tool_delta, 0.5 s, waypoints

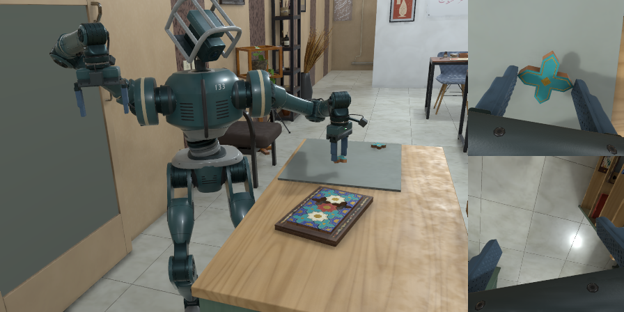R -382 231 1128, 0 100 0, 99 0 11, 110. L 368 505 1422, 2 100 0, -67 1 -74, 63. Base. Camera 1384, -2 32 95, 100 5 0

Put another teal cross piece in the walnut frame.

R500500500 L562691499498500491490 B500500500
